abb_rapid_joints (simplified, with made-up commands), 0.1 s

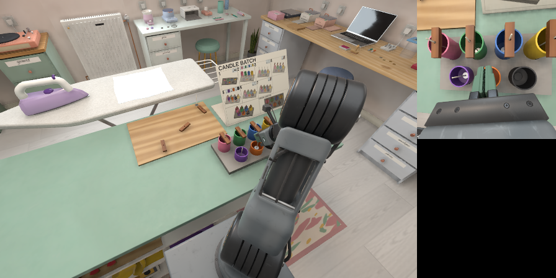R joints 55 22 121 68 38 60, 397 -291 106, 63 11 -77, 16 -99 -1, 2. Torso joints 461. Base. Head -26 48. Camera 11 132 687, 60 -29 -74, -44 -90 0
MoveAbsJ [54.8,22.2,121.4,67.6,38.3,60.1], v10, fine, tool0;
g_MoveTo 1.9;
Set_torso [460.6];
Set_base [0.0,0.0,0.0];
Set_head [-26.0,48.0];

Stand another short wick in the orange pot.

MoveAbsJ [54.8,25.2,121.7,71.7,37.1,55.1], v200, fine, tool0;
g_MoveTo 0.1;
Set_base [0.0,-0.1,0.0];
